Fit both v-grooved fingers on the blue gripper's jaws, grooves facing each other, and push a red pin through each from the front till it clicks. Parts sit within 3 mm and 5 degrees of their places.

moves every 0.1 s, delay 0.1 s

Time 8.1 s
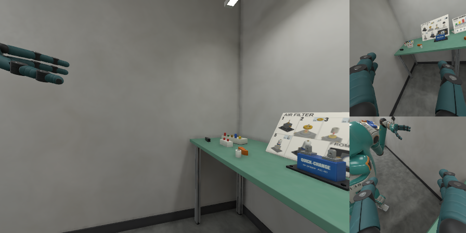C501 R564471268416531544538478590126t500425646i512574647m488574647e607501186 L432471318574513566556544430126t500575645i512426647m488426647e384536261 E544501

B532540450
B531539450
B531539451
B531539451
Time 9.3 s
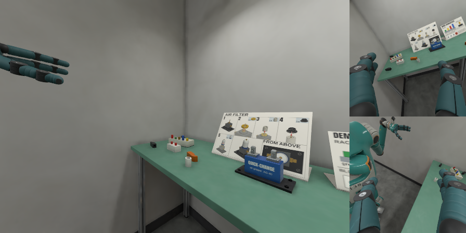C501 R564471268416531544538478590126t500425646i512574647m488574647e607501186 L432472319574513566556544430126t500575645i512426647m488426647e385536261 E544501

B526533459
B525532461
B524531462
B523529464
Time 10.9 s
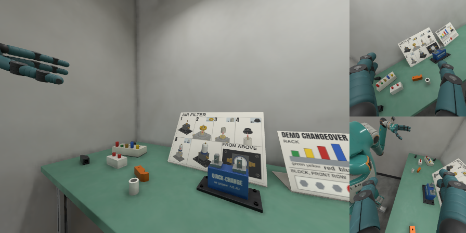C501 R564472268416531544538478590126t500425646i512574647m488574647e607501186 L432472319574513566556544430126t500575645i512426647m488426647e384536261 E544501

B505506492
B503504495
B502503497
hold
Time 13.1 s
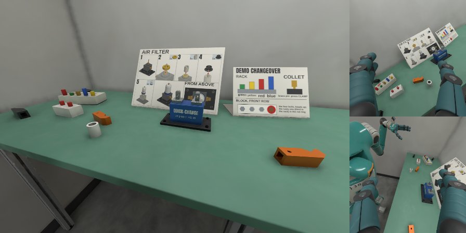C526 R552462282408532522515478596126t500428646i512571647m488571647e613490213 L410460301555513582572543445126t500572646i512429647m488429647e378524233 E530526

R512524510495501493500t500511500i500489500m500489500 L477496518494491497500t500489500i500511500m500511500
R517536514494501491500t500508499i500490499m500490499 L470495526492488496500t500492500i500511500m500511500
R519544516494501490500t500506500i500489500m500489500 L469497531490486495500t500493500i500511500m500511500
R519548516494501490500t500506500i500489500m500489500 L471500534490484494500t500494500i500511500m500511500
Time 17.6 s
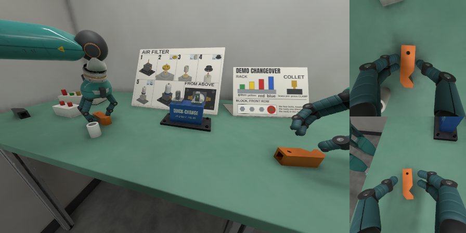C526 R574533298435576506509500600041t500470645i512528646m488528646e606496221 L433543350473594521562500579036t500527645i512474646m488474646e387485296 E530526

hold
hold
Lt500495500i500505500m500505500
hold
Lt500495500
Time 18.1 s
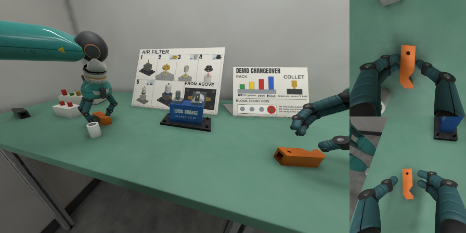C526 R574533298435576506509500600041t500470645i512528646m488528646e606496221 L433544350473594521562500579030t500524645i512477646m488477646e387485296 E530526

Lt500495500i500505500m500505500
Lt500495500i500505500m500505500
Lt500499500i500501500m500501500
Lt500489496i500508497m500508497
Lt500479491i500516494m500516494
Lt500472486i500521491m500521491
hold
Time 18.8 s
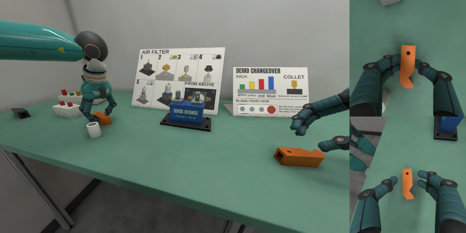C526 R574533298435575506509500600041t500470645i512528646m488528646e606496221 L433544350473594521562500579023t500520645i512480646m488480646e387485296 E530526

L500497500i500522491m500522491
L500493500500501500500
L500486500500502498500
L500481500499503494500
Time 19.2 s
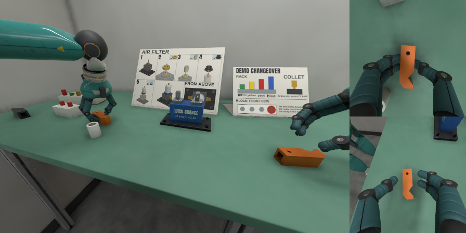C526 R574533298435575506509500600041t500470645i512528646m488528646e606496221 L433542350474594521562500578022t500519645i512480646m488480646e386483296 E530526

L499479500498504490500
L500480500497506487500
L500480500497508484500
L501481500497508482500
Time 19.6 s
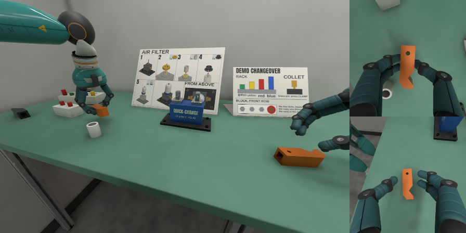C526 R574533298435575506509500600041t500470645i512528646m488528646e606496221 L434533350491598520567492573022t500519645i512480646m488480646e380474291 E530526

L503482500497508482500e485487484
L504482500498507482500e487495484
L505482500498507482500
L505480501498506481500
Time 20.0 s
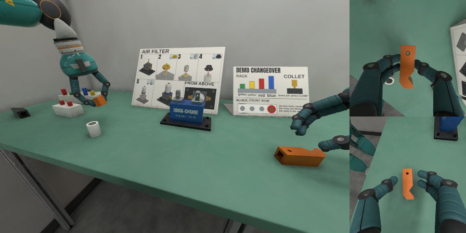C526 R574533298435575506509500600041t500470645i512528646m488528646e606495221 L436525350519597516571475566022t500519645i512480646m488480646e374470284 E530526

L507486499496506481500
L509483500497506481500
L510483500497505482500
L510484499497504481500
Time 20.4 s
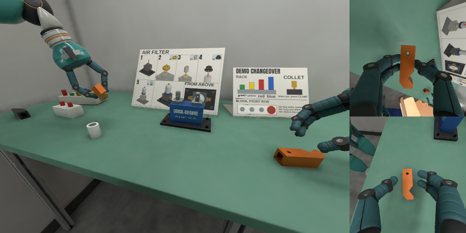C526 R574533298435575506509500600041t500470645i512528646m488528646e605496221 L440518350546588509568458561022t500519645i512480646m488480646e373478282 E530526

L511484499497503481500
L512485499497503481500
L514484500497502481500
L515485500496502481500
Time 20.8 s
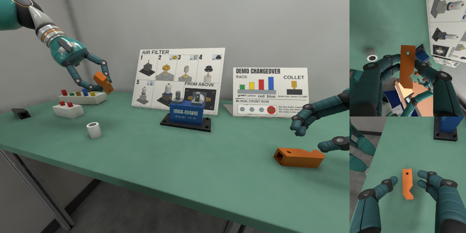C526 R574533298435576506509500600041t500470645i512528646m488528646e605496221 L445511349569572502557444560022t500519645i512480646m488480646e374486282 E530526

L516485499496501481500
L517486498496500480500
L517486498496499480500
L518486499495499481500e512527500
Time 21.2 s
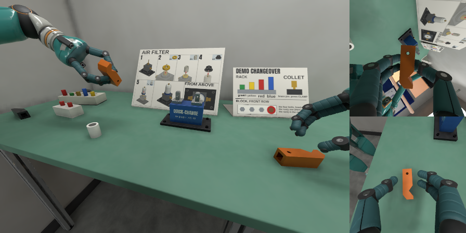C526 R574533298435576506509500600041t500470645i512528646m488528646e605496221 L452504349587549498539433563022t500519645i512480646m488480646e378496282 E530526

L520486499495498481500
L521488498495498481500
L522487497495497482500
L522488498494495482500
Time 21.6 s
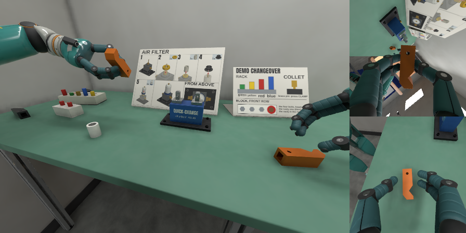C526 R574533298435576506509500600041t500470645i512528646m488528646e606496221 L461498348597523498518430569022t500519645i512480646m488480646e383507281 E530526

L523489498493494482500
L524490497492494482500
L525490497492494483500
L525490497492493484500
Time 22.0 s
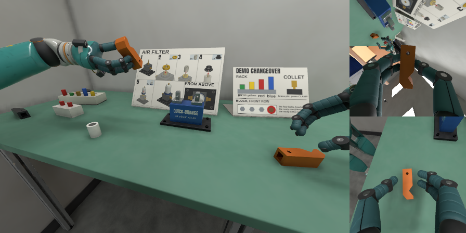C526 R574533298435576506509500600041t500470645i512528646m488528646e606496221 L471492347600497505494436577022t500519645i512480646m488480646e389519277 E530526

L525491496492492485500
L526492496491491486500
L527493496490490486500
L527494496489489487500
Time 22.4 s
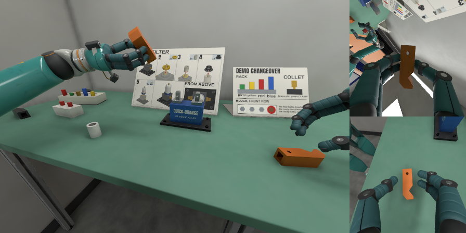C526 R574533298435576506509500600041t500470645i512528646m488528646e606496221 L482488346596477519472450582022t500519645i512480646m488480646e396528271 E530526

L527495496488489489500
L526495496488488490500
L526496497488488491500
L525497497488488492500
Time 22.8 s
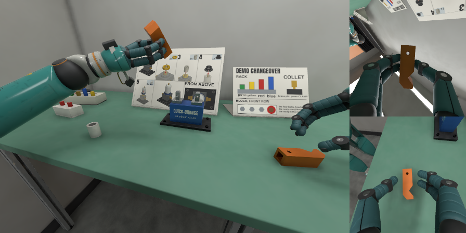C526 R574533298435576506509500600041t500470645i512528646m488528646e606496221 L493486345586467539451472583022t500519645i512480646m488480646e397531269 E530526

L524497496488488493500e477462531
L522499496488488495500e483455541
L521503498486487497500e500464541
L521505499485486498500
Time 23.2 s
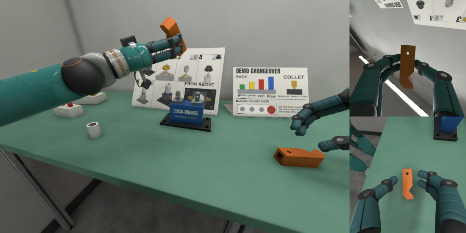C526 R574533298435576506509500600041t500470645i512528646m488528646e606496221 L504485344574468559436491576022t500519645i512480646m488480646e392515284 E530526

L521504498485486500500
L520506498485486502500
L519507498486487504500
L517509498486488505500
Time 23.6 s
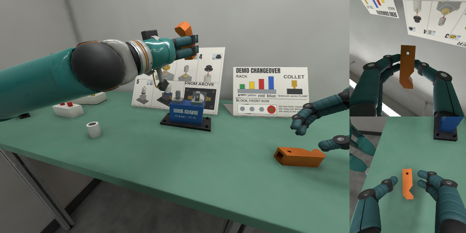C526 R574533298435576506509500600041t500470645i512528646m488528646e606496221 L512488343560484578422507562022t500519645i512480646m488480646e406515294 E530526

L515510498486488505500
L514512498486488507500
L512514499486488509500
L510516499486489510500
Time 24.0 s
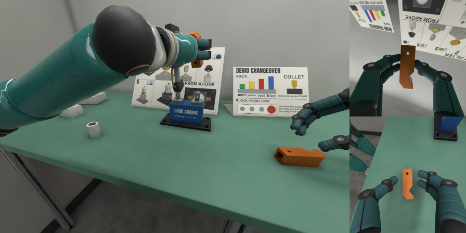C526 R574533298435576506509500600041t500470645i512528646m488528646e606496221 L518493342546507589411510545022t500519645i512480646m488480646e425519299 E530526

L508518499487490510500
L506518499489491510500
L503517500491493509500
L502515500494495506500
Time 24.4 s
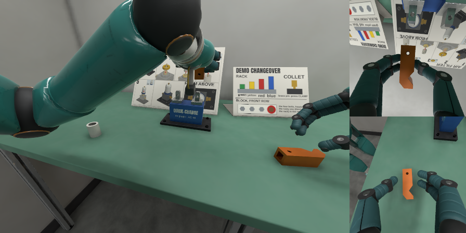C526 R574533298435576506509500600041t500470645i512528646m488528646e606496221 L521502342530528591405503531022t500519645i512480646m488480646e438519300 E530526

L501512500496497503500
L500508500
L500504500
hold
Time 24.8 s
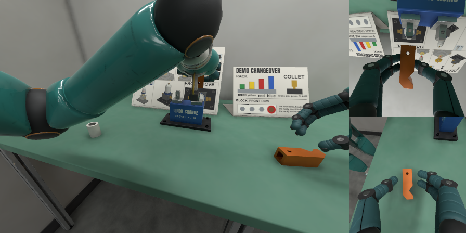C526 R574533298435576506509500600041t500470645i512528646m488528646e606496221 L521507342526534590404500527022t500519645i512480646m488480646e440520299 E530526

L500500500
hold
hold
L499501501500501500500
L499503501
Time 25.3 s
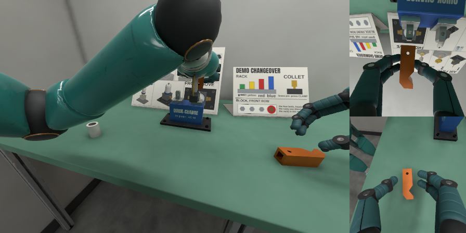C526 R574533298435575506509500600041t500470645i512528646m488528646e606496221 L521507342526534590404500528022t500519645i512480646m488480646e439520299 E530526

L500505501500501500500
L500507502500501500500
L499509502
L499509501
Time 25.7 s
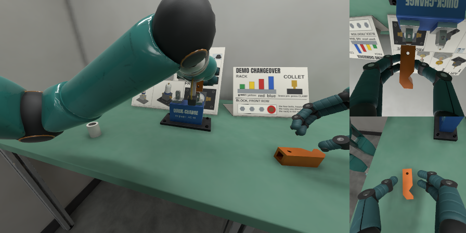C526 R574533298435575506509500600041t500470645i512528646m488528646e606496221 L521510343527534590404500529022t500519645i512480646m488480646e437521298 E530526

L500506500
L500504499
hold
hold
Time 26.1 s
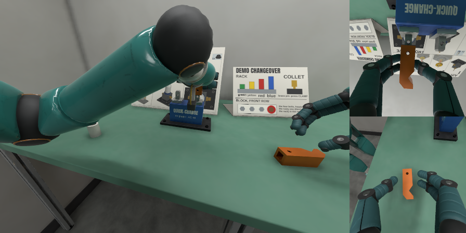C526 R574533298435575506509500600041t500470645i512528646m488528646e606496221 L521512343527534590404500529022t500519645i512480646m488480646e437522298 E530526

L500500500
hold
hold
L500502500
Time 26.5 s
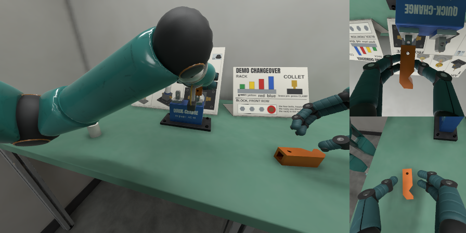C526 R574533298435575506509500600041t500470645i512528646m488528646e606496221 L521512343527534590404500529022t500519645i512480646m488480646e437522298 E530526

L500506500
L500510499
L500512499
L500511500
